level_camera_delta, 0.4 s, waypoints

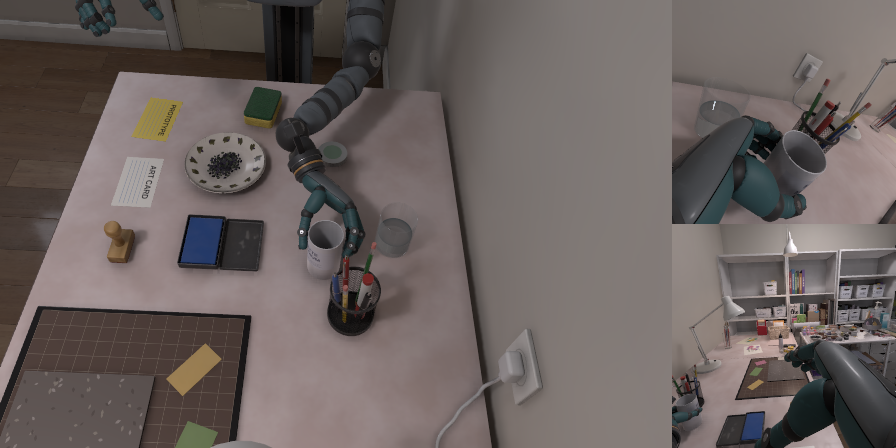R -295 505 742, 54 63 -56, -38 -41 -83, 96, tips 15 -12 123, 21 106 124, 4 106 125, -13 107 122, -28 104 102. L 31 755 476, -18 42 -89, -98 0 19, 62, tips 15 -9 124, 21 -86 126, 4 -85 125, -12 -85 121, -28 -83 109. Camera 821, 5 82 57, 100 -6 0

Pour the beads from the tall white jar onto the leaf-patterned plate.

R500500500500500500500 L500499502500500500516t500510500i500491500m500490500r500490500l500487497
